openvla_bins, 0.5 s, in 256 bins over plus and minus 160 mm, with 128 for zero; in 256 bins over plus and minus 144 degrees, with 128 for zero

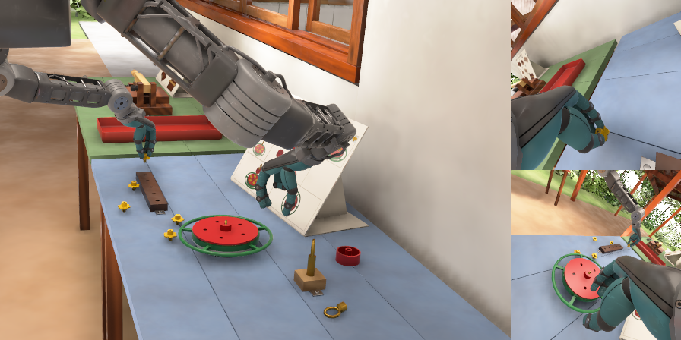R 44 75 1355, -8 93 35, -75 -29 60, 40, tips 15 19 125, 24 74 125, 7 74 125, -10 40 66. L -332 -51 1917, -5 93 36, -44 30 -84, 5, tips 15 -36 124, 24 -58 125, 6 -55 125, -10 -41 61. Base. Camera 640, 6 -94 -32

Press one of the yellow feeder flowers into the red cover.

128 128 128 128 128 128 106 128 128 128 128 128 128 128 128 128 128 128 128 129 117 125 128 128 128 0 128 128 128 128 128 128 128 128 128 128 128 126 128 128 128
